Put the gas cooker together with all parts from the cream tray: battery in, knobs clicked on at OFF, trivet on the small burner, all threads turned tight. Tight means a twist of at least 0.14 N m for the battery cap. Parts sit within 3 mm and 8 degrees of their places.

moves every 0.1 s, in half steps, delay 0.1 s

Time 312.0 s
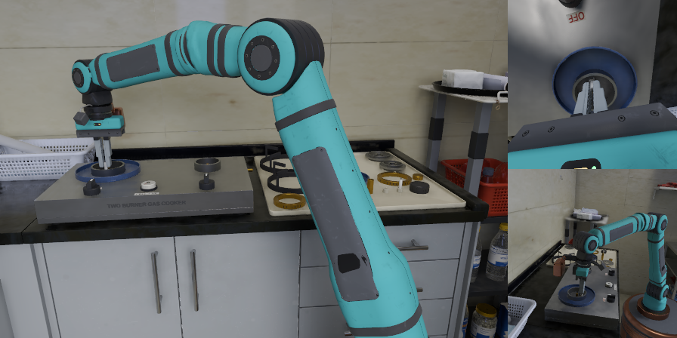C517 R399574501500600500400500490007

R502514498
R502508498
R502502498
R502496498
R502494498
R502492498
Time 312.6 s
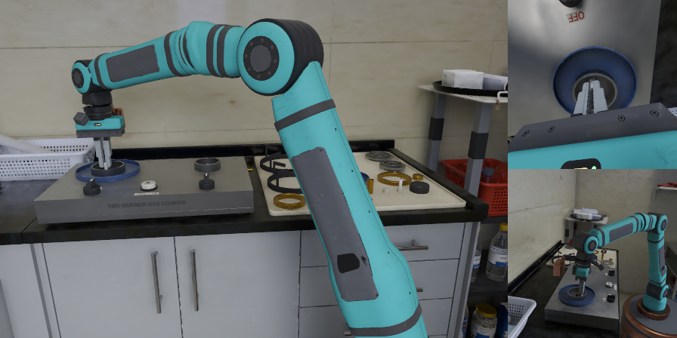C517 R399574501500600500400500490007

hold
hold
R502492498500500502510
hold
R502494498500500500500
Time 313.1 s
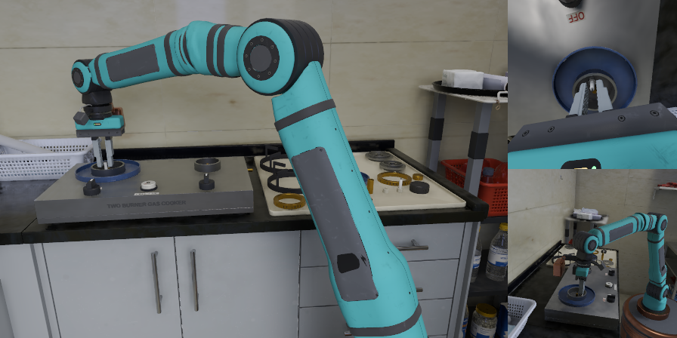C517 R399573501500600500400500490017

hold
hold
hold
R502478498
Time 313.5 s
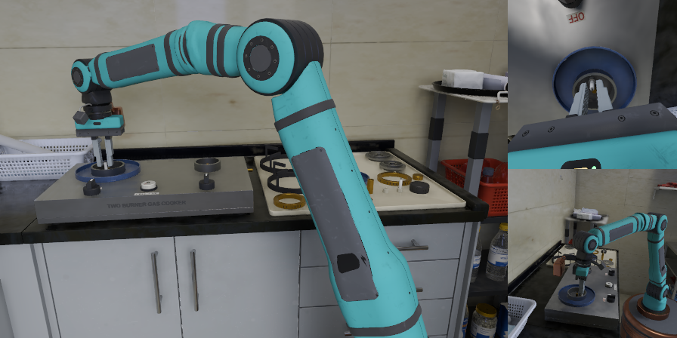C517 R398573501500600500400500490017

R506460498
R528446499
R556446499
R598454499
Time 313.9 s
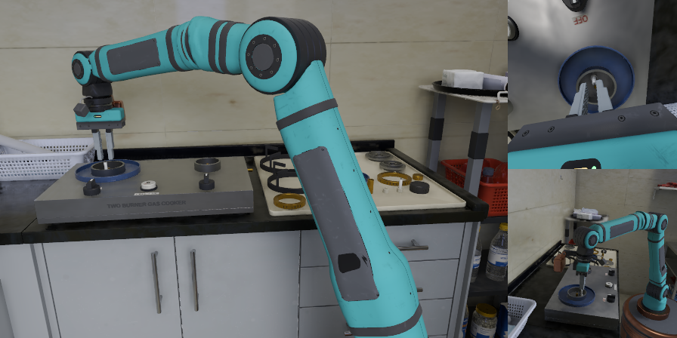C517 R402566501500600500401500490017

R630468497
R652480498
R658490498500500500514
R660498500
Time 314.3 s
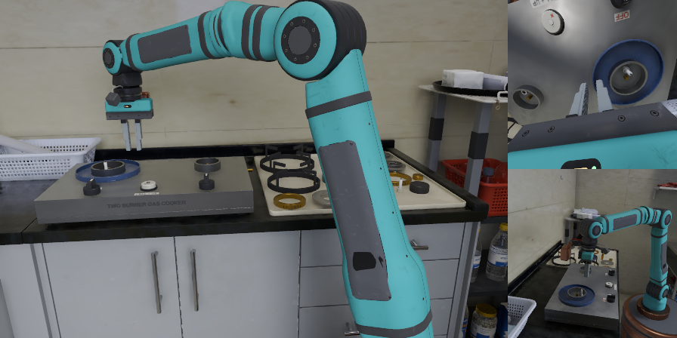C517 R426562501500600500400500490020

R660502500
R660504498
R660504498
R660508498
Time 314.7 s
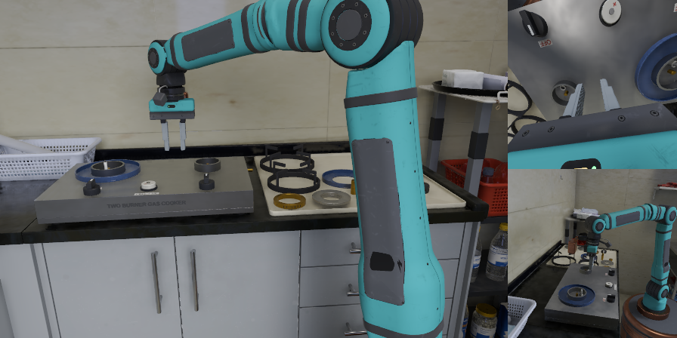C517 R453563501499600500401499490031

R660508498
R660510498
R660512500
R660514500
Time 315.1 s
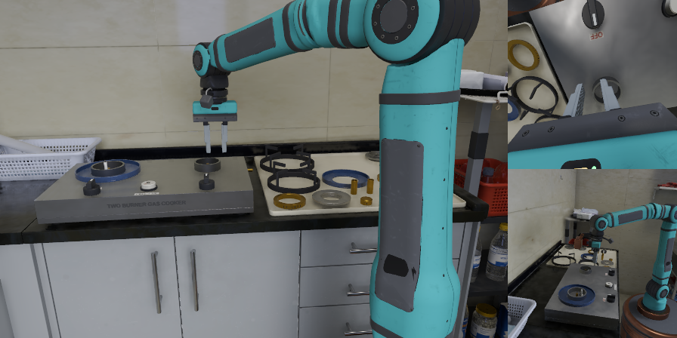C517 R480565501499600500400499490031

R660516500
R660516500
R660516500
R660518500
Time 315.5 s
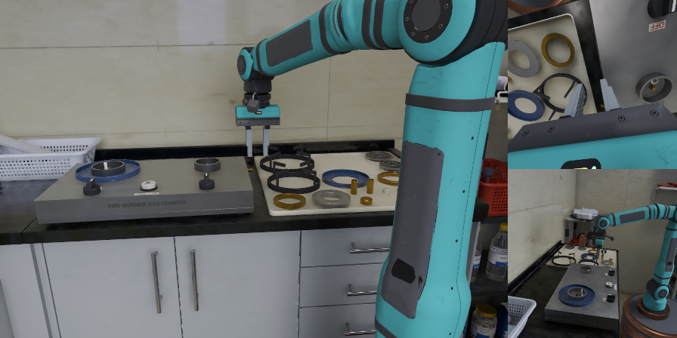C517 R504568501499600500400499490031

R660520500
R660522500
R658522500
R658524500
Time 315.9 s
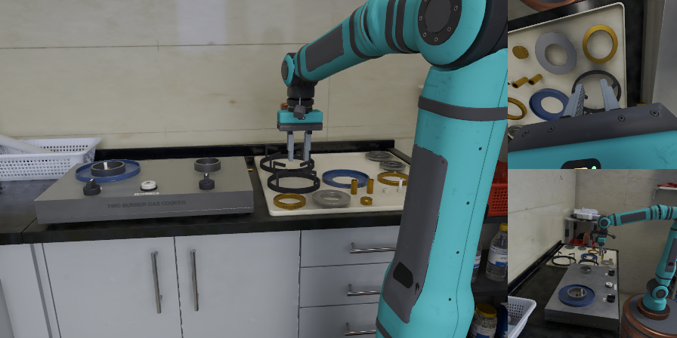C517 R534573501499600500400499490031

R654528500
R640528499
R620528500
R588526499
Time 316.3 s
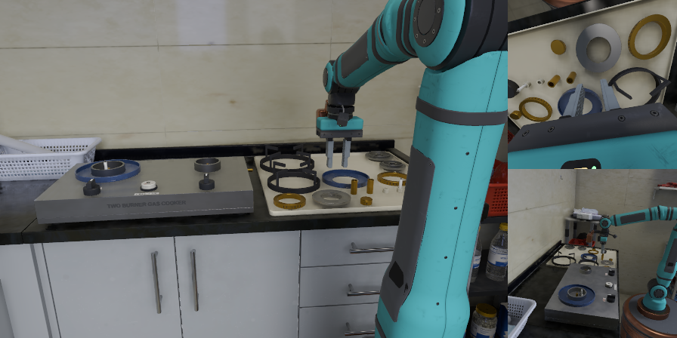C517 R558578501499600500400499490031

R560522501
R532514500
hold
R504500500
